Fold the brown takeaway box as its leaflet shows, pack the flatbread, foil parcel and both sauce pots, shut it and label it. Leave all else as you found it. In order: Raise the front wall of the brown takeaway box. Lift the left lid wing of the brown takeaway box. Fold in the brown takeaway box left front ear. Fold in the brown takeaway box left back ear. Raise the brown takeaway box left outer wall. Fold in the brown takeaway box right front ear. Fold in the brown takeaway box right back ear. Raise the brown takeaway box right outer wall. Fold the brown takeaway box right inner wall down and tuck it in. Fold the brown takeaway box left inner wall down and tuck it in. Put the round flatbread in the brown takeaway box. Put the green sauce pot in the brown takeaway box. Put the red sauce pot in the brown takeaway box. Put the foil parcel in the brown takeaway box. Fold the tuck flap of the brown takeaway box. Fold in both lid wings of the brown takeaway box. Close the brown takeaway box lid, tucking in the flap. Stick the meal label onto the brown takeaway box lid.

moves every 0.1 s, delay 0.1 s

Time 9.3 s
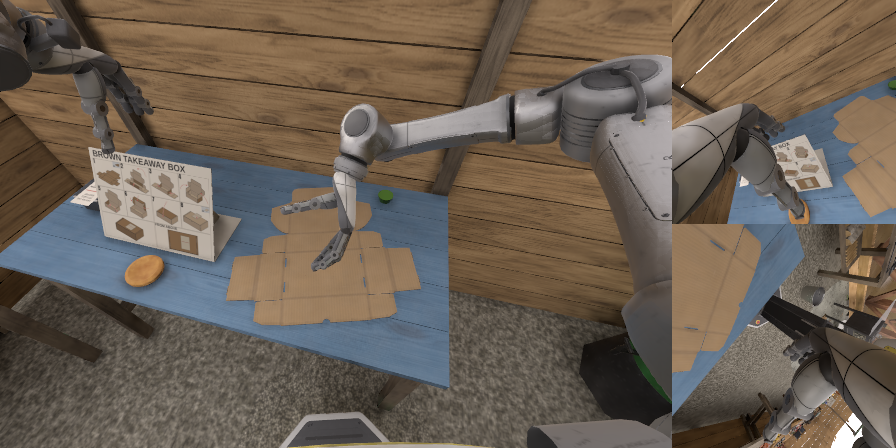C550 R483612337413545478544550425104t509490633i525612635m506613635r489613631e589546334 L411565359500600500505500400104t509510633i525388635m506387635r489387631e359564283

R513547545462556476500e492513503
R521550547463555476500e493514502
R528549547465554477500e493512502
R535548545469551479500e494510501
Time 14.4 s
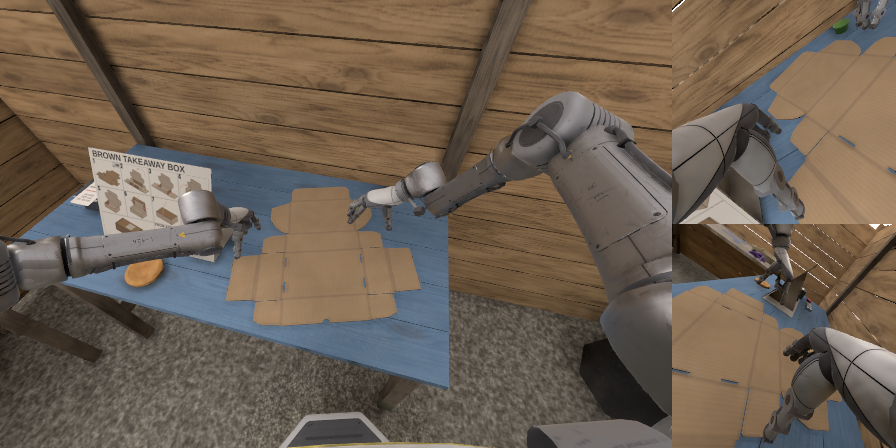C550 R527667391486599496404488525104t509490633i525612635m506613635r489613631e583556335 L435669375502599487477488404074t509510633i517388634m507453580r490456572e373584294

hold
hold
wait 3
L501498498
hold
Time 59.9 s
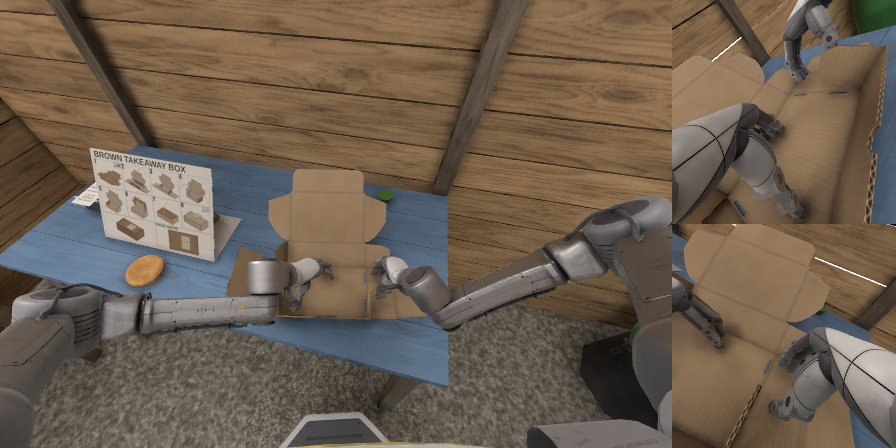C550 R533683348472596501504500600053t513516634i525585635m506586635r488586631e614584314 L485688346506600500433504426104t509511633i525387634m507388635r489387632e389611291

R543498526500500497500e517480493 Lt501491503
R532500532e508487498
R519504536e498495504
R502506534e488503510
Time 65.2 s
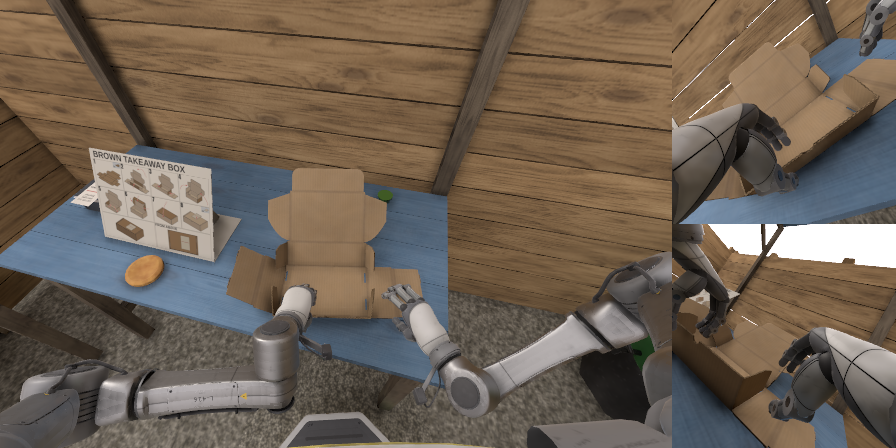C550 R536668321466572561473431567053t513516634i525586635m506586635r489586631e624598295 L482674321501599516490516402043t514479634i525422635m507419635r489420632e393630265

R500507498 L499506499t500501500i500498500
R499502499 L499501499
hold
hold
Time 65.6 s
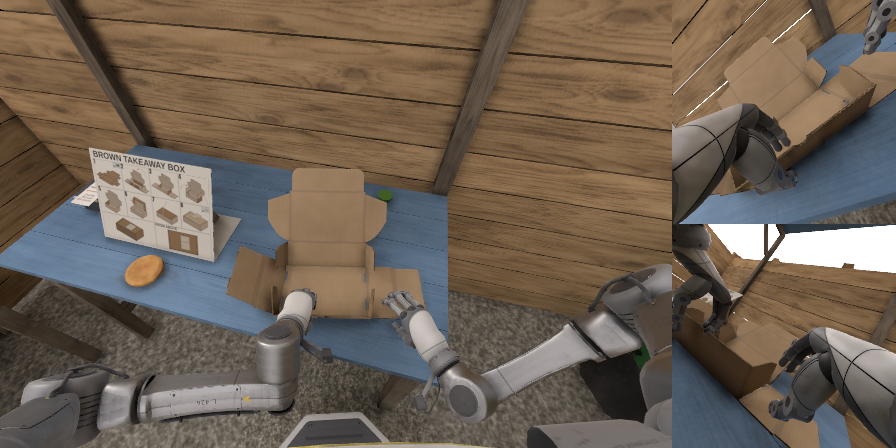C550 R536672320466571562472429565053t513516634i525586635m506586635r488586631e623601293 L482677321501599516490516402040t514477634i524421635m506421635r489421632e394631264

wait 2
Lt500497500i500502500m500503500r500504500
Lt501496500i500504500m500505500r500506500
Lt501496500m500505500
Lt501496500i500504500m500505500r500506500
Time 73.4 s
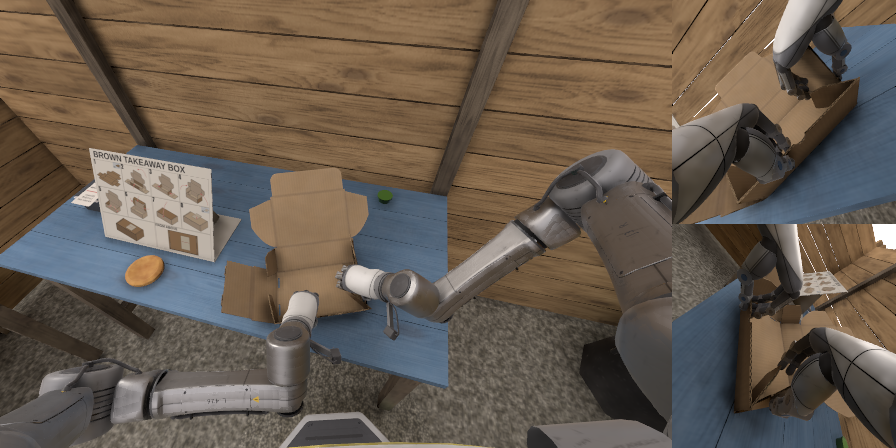C550 R513673338507594534408492539045t513518634i525579635m506580635r489575631e599572327 L483677320496599516492516402000t517458633i525443635m506446634r489451630e397632267

R495498500496496496500t500501499i500505500m500506500r500510500e493492505 Lt501462479
R500492502494497498500t500501499i500505500r500510500e504488501 Lt501462479
R507483505491498500500t500503500r500505500e510476500 Lt501462479r499500500
R513475507489498501500 Lt500462479
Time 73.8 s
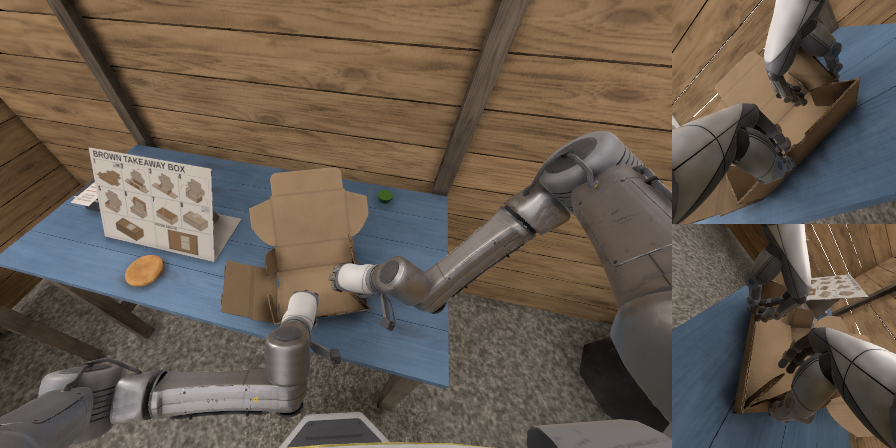C550 R512672338511595529405502531054t513514634i525584635m506584635r489584631e596567330 L483677320496599516492516402000t517458633i525443634m506447634r489451630e397632267

R516468508487498502500t501504500 Lt500462480
R518464509487499502500 Lt500462480
R517463509489500502500 Lt500462479
R514465507491500502500 Lt500462479
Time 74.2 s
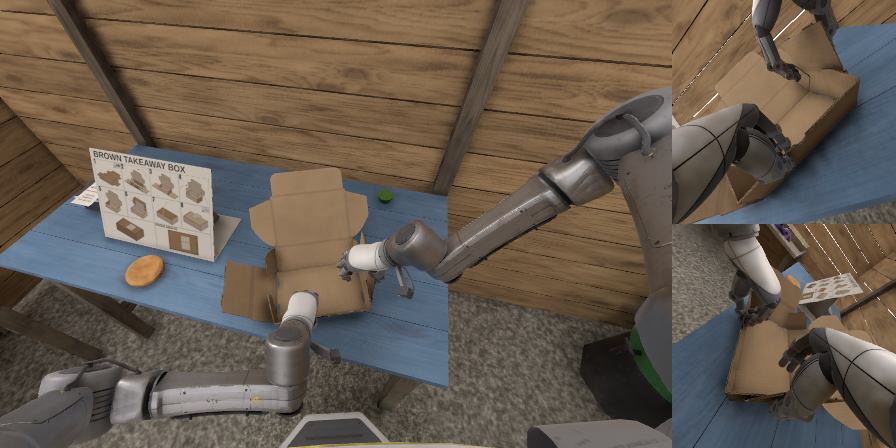C550 R518660340508599512404505527052t513517634i525585635m506585635r489586631e603550328 L483677320496599516492516402000t517458633i525443634m506447634r488451630e397632267

R511473505494500501500 Lt500462479
R507482503496500500500 Lt500462479
R503491502t500499500 Lt500462479r501500501
Lt500462479
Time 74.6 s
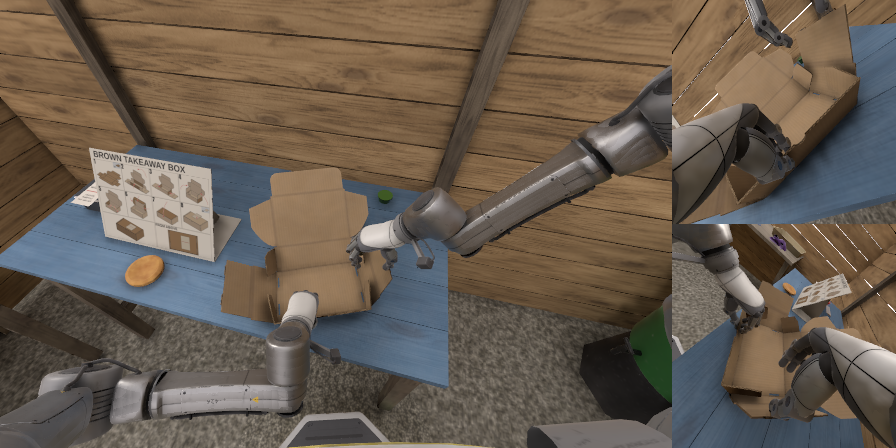C550 R523648342506600503404505527052t513517634i525585635m506585635r489586631e606537325 L483677320496599516492516402000t517458633i525443634m506446634r488451630e397632267

R500500500500501500500 Lt500462479
Lt500462479r500501499
R499500502499499500500t500502500i500499500m500498500r500498500 Lt500462479
R496504516496494501500t501505500i500495500m500495500r500495500 Lt500462479
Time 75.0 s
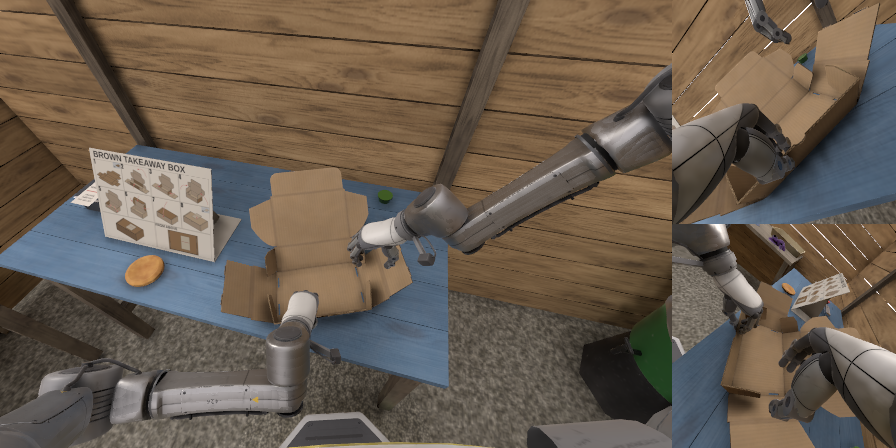C550 R523647343506600502404505527053t513516634i525585635m506585635r489586631e607536325 L483677320496599516492516402000t517458633i525443634m506446634r489451631e397632267

R493508532492488502500r500495500 Lt500462479
R491509540490486503500t501504500i500496500m500495500r500495500 Lt500462479
R490508542490486503500t501503500i500496500m500496500r500496500e463514518 Lt499462479
R491509539490486503500t500504500i500498500m500499500e462524517 Lt499462479
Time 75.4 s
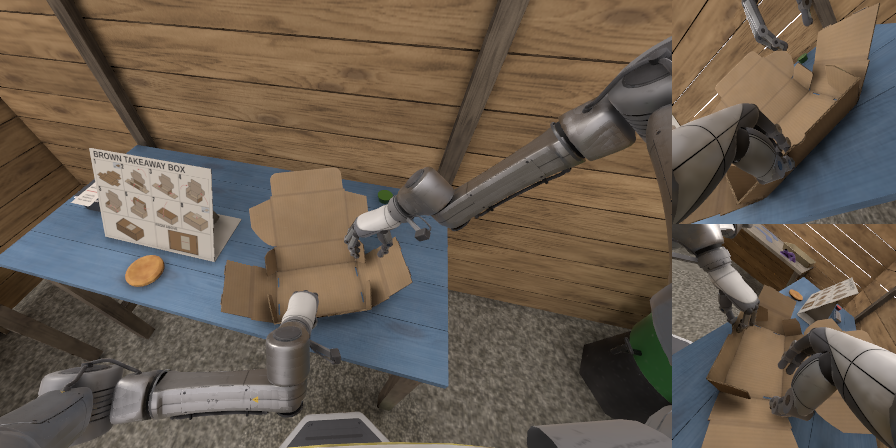C550 R521650352504600494401505515044t514521634i525581635m506581635r489581631e597537330 L483677320496599516492516402000t517458633i525443634m506446634r489451631e397632267

R492510536491487502500t501517497i499491499m500496499e465533514 Lt499462479
R494513529493489502500t500501500i500499500m500499500e471540510 Lt499462479
R496518520495493501500t500506499i500496499m500497499e478541505 Lt499462479
R498523510498496501500t499492502i501504501m500501501e486538501 Lt499462479
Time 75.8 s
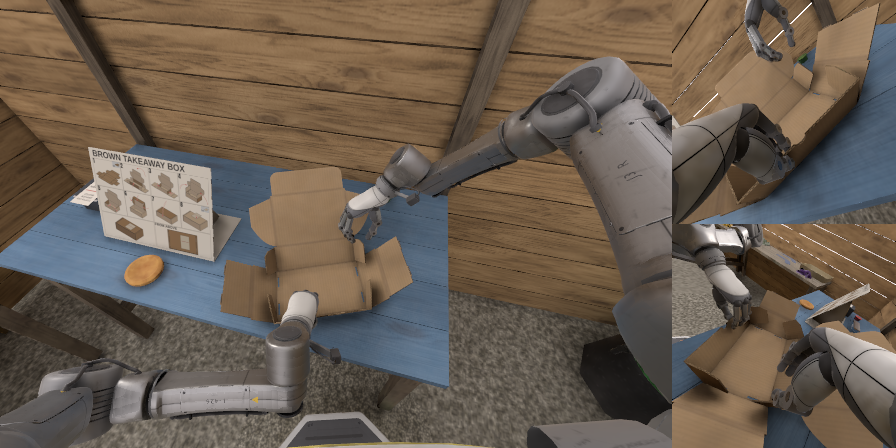C550 R518655369503598479400501492027t516532633i524574635m506576635r489578631e583549336 L483677320496599516492516402000t517458633i525443634m506446634r489451631e397632266

R499526502t499495501e494536498 Lt499462479
R500526499 Lt499462479
R500523499 Lt499462479
R500517500 Lt499462479
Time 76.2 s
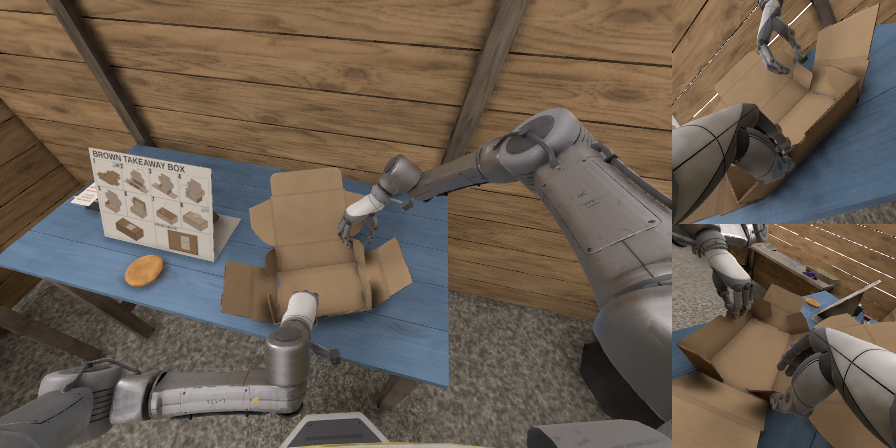C550 R517666371503597477401500488036t514525634i525578636m506577636r489578631e579564335 L483677320496599516492516402000t517458633i525443634m506446634r489450631e397632266

R499511500 Lt499462479
R500505499 Lt499462479m499515491r500500501
Lt499462479
Lt499462479r500501500
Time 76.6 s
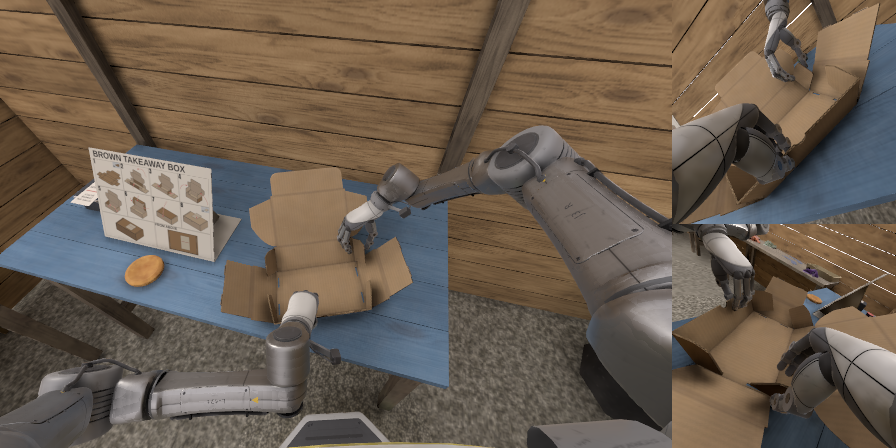C550 R517672372503597477401500488037t514524634i525578636m506577636r489578631e578569335 L483677320496599516492516402000t517458633i525443634m506446634r489450631e397632266

Lt499462479m499514491r500501499
Lt499462479
Lt499462479
Rt501504500i500496500m500496500r500496500 Lt499462479m499515491
R500500500t501505500i500494500m500494500r500495500 Lt498462479
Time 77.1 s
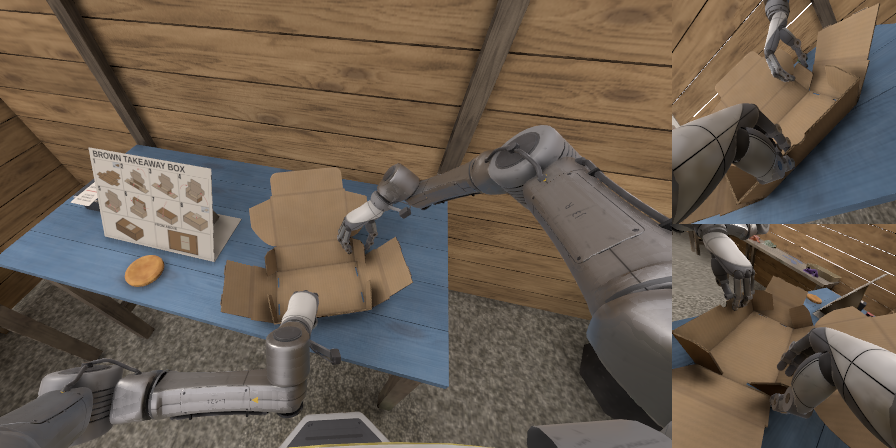C550 R517672372503597477401500488037t514524634i525578636m506577636r489578631e578569335 L483677320496599516492516402000t517458633i525443634m505447634r489450631e397632266

Rt501505500i500494500r500495500 Lt498462479
Rt501504500i500494500m500494500r500495500 Lt498462479m498514492
R500499499t501504500i500494500m500494500r500495500 Lt498462479
Rt501504500i500494500m500494500r500495500 Lt498462479
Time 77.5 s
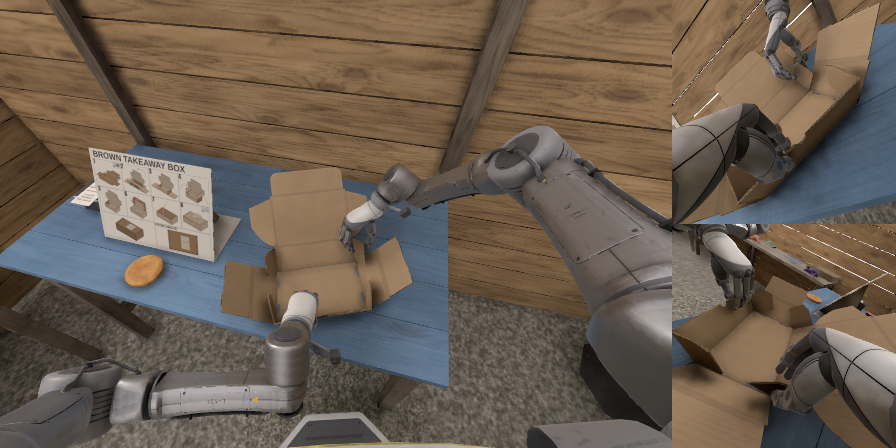C550 R517672372503597477401500488024t515530634i525570636m506570636r489571631e578569335 L483677320496599516492516402000t517458633i525443634m507446634r489450631e397632266

Rt501504500i500494499m500494499r500495500 Lt498462479
Rt501504500i500494499m500494499r500495500 Lt498462479
Rt501504500i500494500m500495500r500495500 Lt498462479
Rt501504500m500496500r500495500 Lt498462479
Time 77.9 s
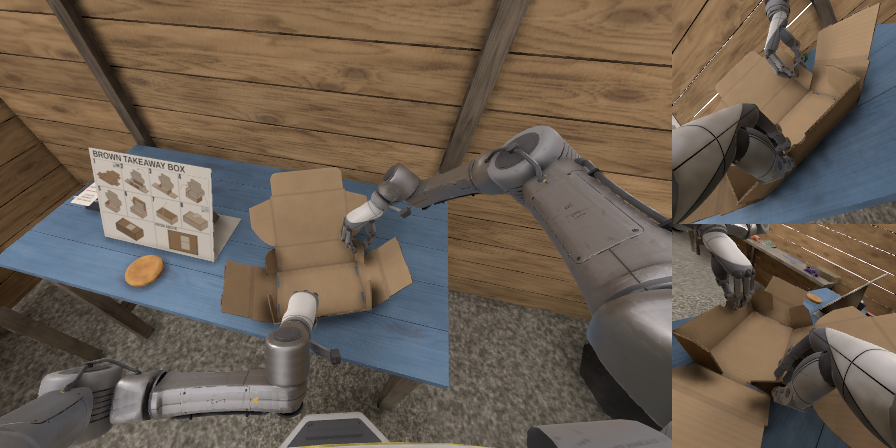C550 R517672372503597477401500488011t516535634i525562635m506562635r489565632e578569335 L483677320496599516492516402000t517458633i525443634m508446634r489450631e397632266

Rt501504500i500496500m500496500r500495500 Lt498462480
Rt501504500i500494500m500495500r500494500 Lt498462480
Rt501504500m500496500r500494500 Lt498462480
Rt501507498i499496498m500499499r500498499 Lt498462480
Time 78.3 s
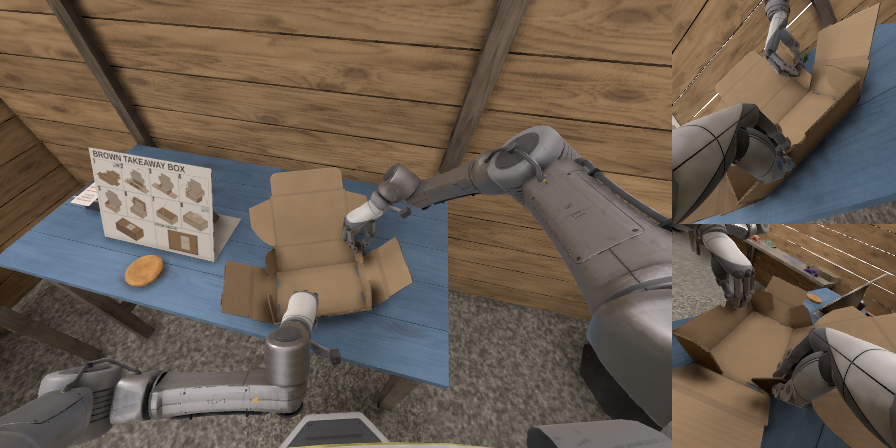C550 R517672372503597477401500488003t516538634i525558636m506558635r489560632e578569335 L483677320496599516492516402000t517458633i525443634m508446634r489450631e397632266

Rt503524490i497489494m500495496r500495498 Lt498462480
Rt505538480i496483490m499491494r500492497 Lt498462480
R500500497t505539478i495480489m499488494r500492496 Lt498462480
R500500493501500500500t505538478i496478488m499487493r501491496 Lt498462480
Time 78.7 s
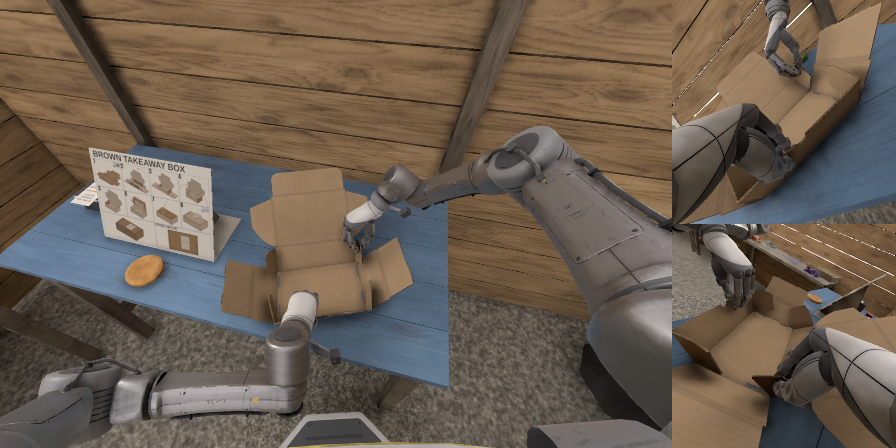C550 R517672372502597477401500488000t517542633i523555634m506557635r488559632e578569335 L483677320496599516492516402000t517458633i525443634m508446634r489450631e397632266

R500502488504500500500t504537479 Lt498462480
R500504482507501500500t504537479r500493497 Lt498462480
R501507478509500501500t504537479m499488494r500494498 Lt498462479
R501510476511500501500t504537479i496477487r500496498 Lt498462479
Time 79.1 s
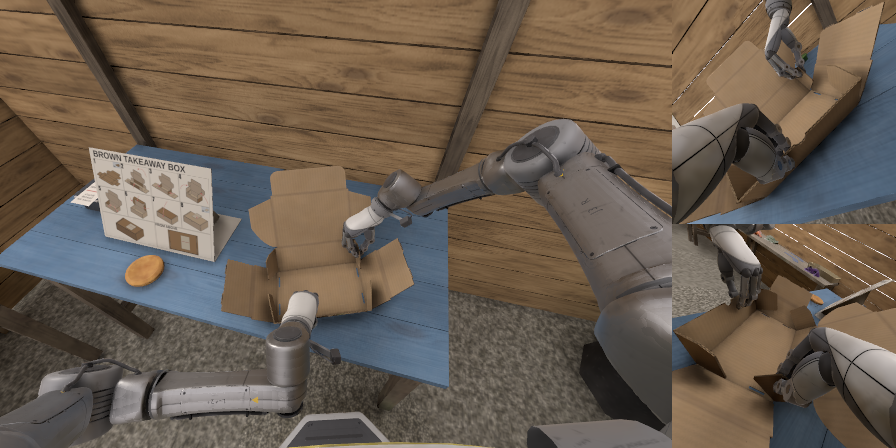C550 R517672367502599485401500488000t517543633i523555635m506556634r489556630e583566334 L483677320496599516492516402000t517458633i525443634m508446634r489450631e398632266

R500513477512500501500t504537479m500489495 Lt498462479
R500516479511500502500t504537479m500490495 Lt498462479
R501517483509500502500t504537479r500498500 Lt498462479
R501516487507500501500t504537480r500499500 Lt498462479m497515491
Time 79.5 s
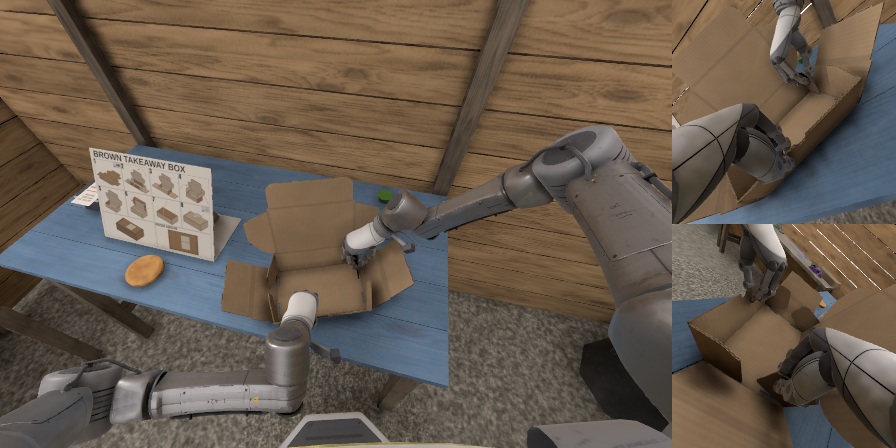C550 R516677359500600504401500488000t517543633i524556635m506555633r489554629e593567331 L483677320496599516492516402000t517458633i525443634m508446634r489450631e397632267

R501513492t503537479i495475486m500491496 Lt498462479
R500511497500500500500t503537479r500498499 Lt498462479
R500507499t503537479 Lt498462479
Rt505538479i495477488r500497499 Lt498462479
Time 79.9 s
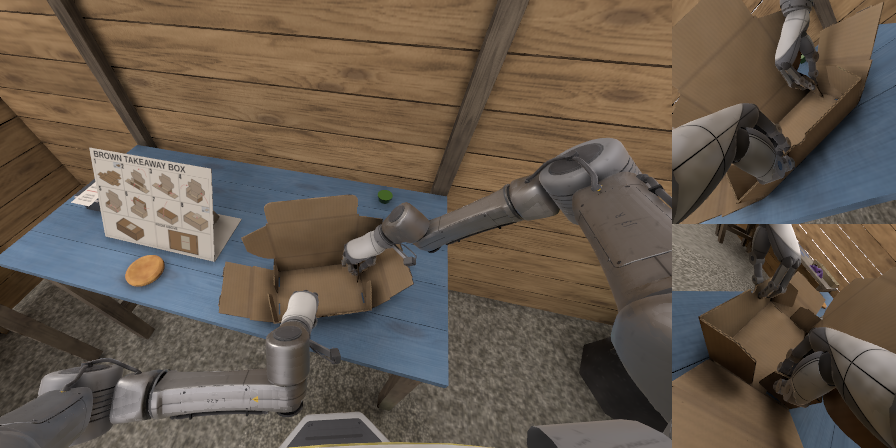C550 R516679357499600509401500488000t517543633i524556635m505555633r489554630e596570329 L483677321496599516492516402000t517458633i525443634m508446634r489450631e397632267

R500507499499500500500t505538479m500490496 Lt498462479
Rt505538479 Lt498462479
Rt505538479i495477488 Lt498462479
Rt505538479 Lt498480492i498511495m498508496
Rt505538479 Lt500501500i500501500m500501500r500501500
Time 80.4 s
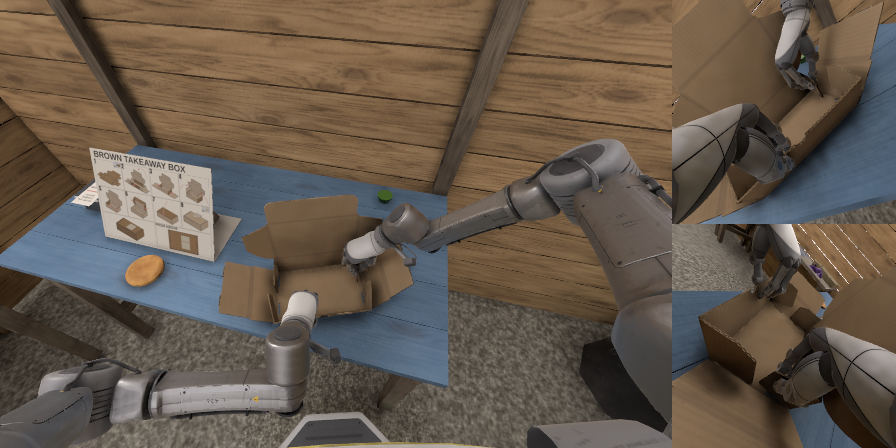C550 R516679357499600510401500488000t517543633i524556635m505555633r489554630e597571329 L483677321496599516492516402000t517458633i525443634m508446634r489450631e397632267

Rt505538478 L499504499i500499500m500499500r500499500
Rt505537478
Rt505537478 L499502499t500499499i500498500m501497500r500498500
Rt505537479 L499500499r500498500
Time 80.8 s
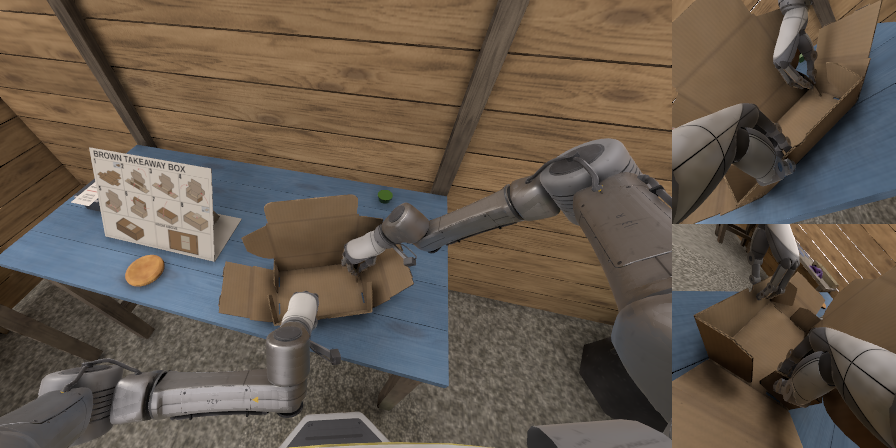C550 R516679357499600509401500488000t518544633i524557635m505555633r489554630e597571329 L483678320496599515492515401002t517462634i525442635m507445634r489449631e397632267

Rt505537479i496476487 L499497498500500500500t500503499i500495500m501494500r500494500
Rt505537479 L500492496t499508500i500490500m500488500r500488501
Rt505537479 L501485494t498512501i500486500m499486501r500485500
Rt505537479 L501478492500502500500t498512501i500487501m499486501r500483500e498497504
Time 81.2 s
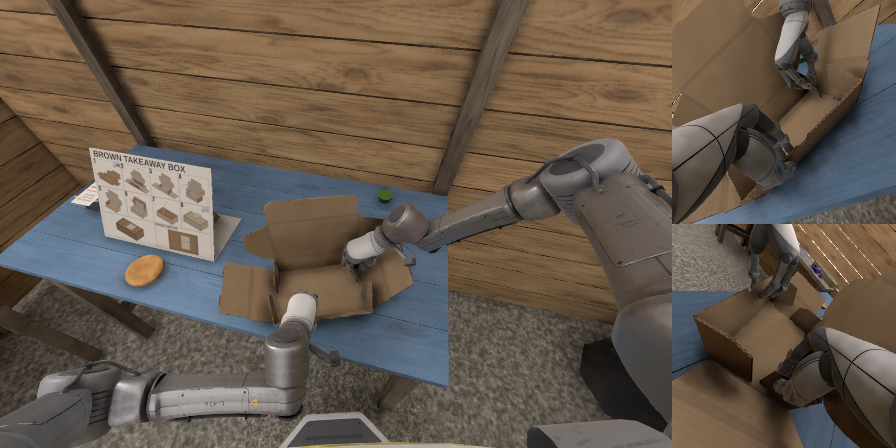C550 R516679357499600509401500488000t518544633i524557635m505555633r489554630e597570329 L483676319496599515492515401015t516466633i525434635m508436634r489441631e397632266

Rt505537479 L500476492500505500500t499509501i500490501m499489501r500490500e493493508
Rt505537479 L499478495500509500500t499504500i500495500r500489500e487488510
Rt505537479 L496483499501514501500t500501500i500498500
Rt505537479 L491489503501517500500r500495500
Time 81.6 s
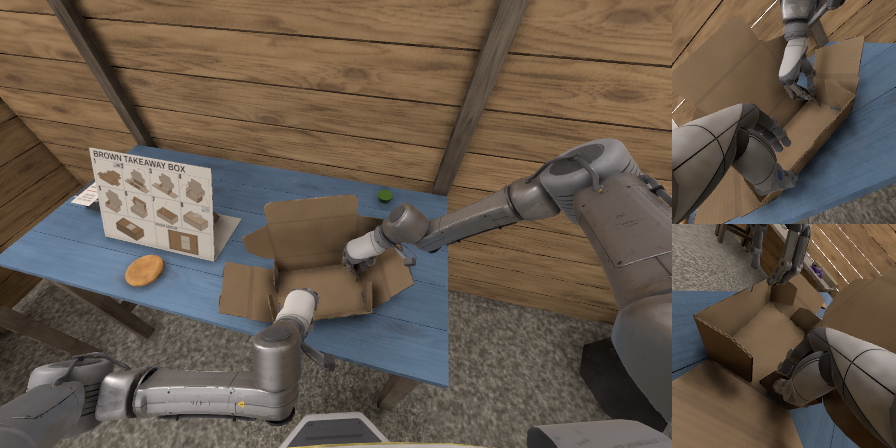C550 R516679357499600509401500488000t518544633i524557635m505555633r489554630e597571329 L483666316497599516482515403038t514477634i525423635m507423635r489425631e394629269

Rt505537479 L487494506501518500500
Rt505537479 L485497508500518500500
Rt505537479 L484498509500519499500e465462509
Rt505537479 L483498510501519499500e467460508
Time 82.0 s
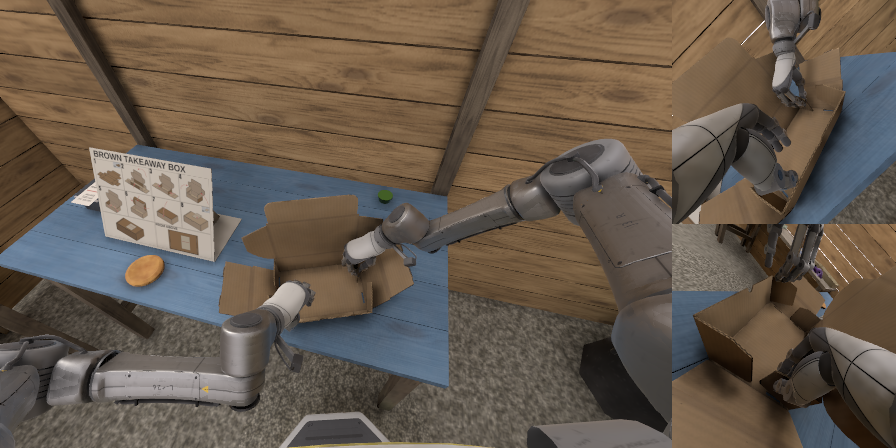C550 R516679357499600510401500488000t518543633i524557635m505555633r489554630e597571329 L478664319501598518456516412038t514476634i525422635m507422635r489422631e381617272

Rt505537479 L483498509501519500500
Rt505537479 L484499509501518500500
R502507499t505537479 L484498510500518499500
Rt505537479 L484498510500519499500
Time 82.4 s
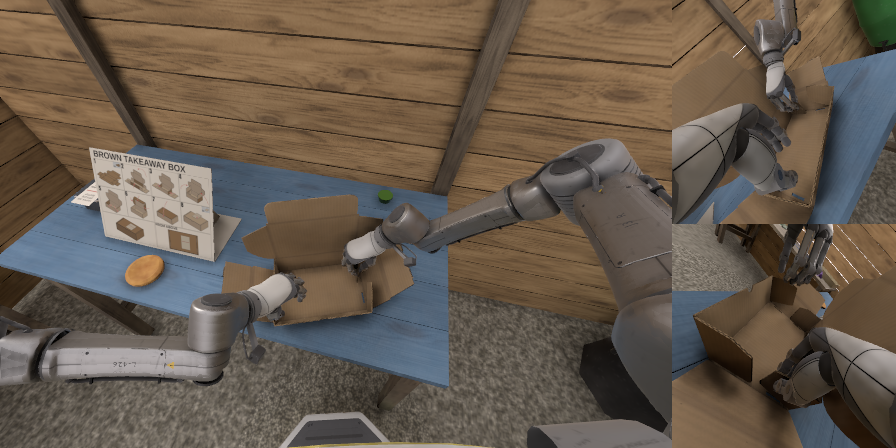C550 R516679357499600509401500488000t518543633i524557635m505555633r489554630e597571329 L472663322505598519436518426038t514476634i525422635m507422635r489422631e369601275

Rt505537479 L483499510501519500500
Rt505537479 L483499510501519500500
Rt505537479 L484498510500519500500
Rt505537479 L484498510500518500500
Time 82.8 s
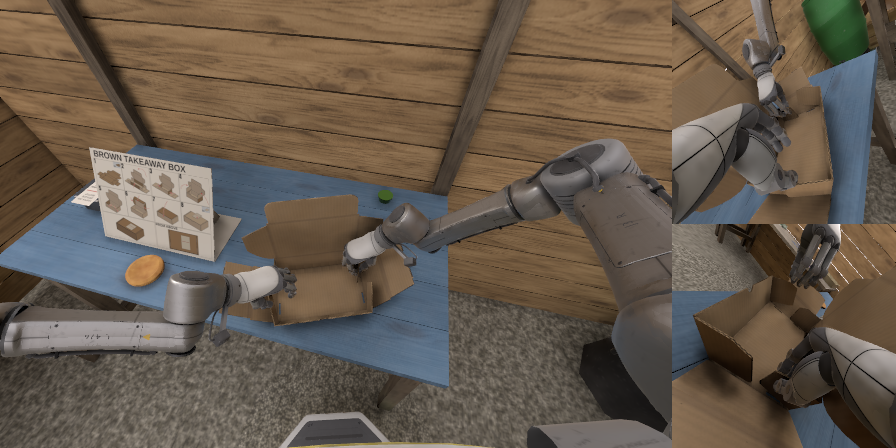C550 R516679357499600509401500488000t518544633i524557635m505555633r489554630e597571329 L464662327511598517415519450038t514476634i525422635m507422635r489422631e362587277

Rt505537479 L484499510500518500500
Rt505537479 L485499509500517500500
Rt505537479 L488498508500514500500
Rt505537479 L492499505500510500500
